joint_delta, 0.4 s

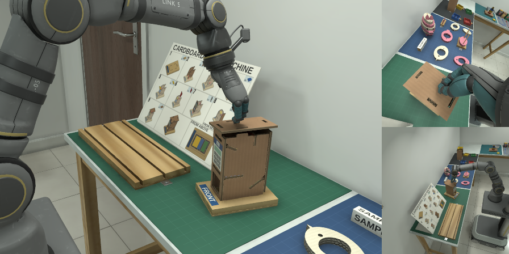R joints -12 20 -3 81 -20 72 126, 548 24 189, 38 28 -88, -22 -90 -38, 0, tips 12 36 105, 18 44 106, 3 42 105. Torso joints 486. Base. Camera 34 -547 473, 52 76 -38, 83 -56 3

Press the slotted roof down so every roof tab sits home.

R488515504489497502517500t501503499i500498499m500500499 B500500500
